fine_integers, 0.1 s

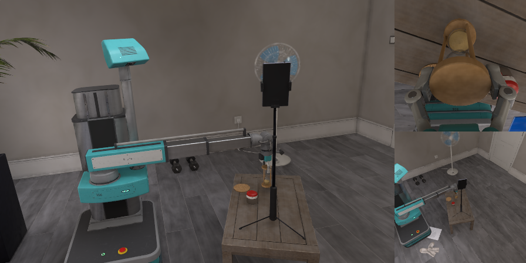R 63 903 536, 0 0 -100, 100 1 0, 54. Camera 1517 244 1295, -94 17 -31, 20 98 -6
6288,90297,53581,-22097,-22320,-7,5353

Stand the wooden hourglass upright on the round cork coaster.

4808,87046,53658,-20945,-23411,3,4436
